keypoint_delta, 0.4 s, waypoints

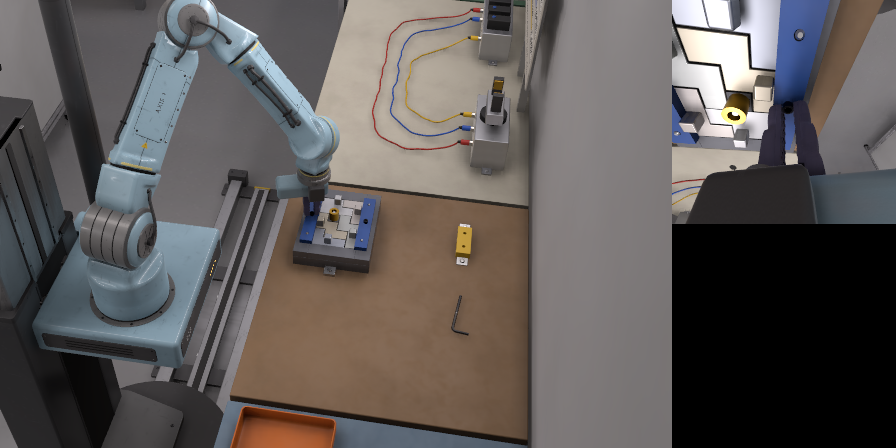R -25 1247 1314, -1 100 0, -99 -1 -17, 9. Base. Camera 2163, 1 70 71, 100 -2 0

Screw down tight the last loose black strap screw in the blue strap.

R502501501514499509487500493 B500500500
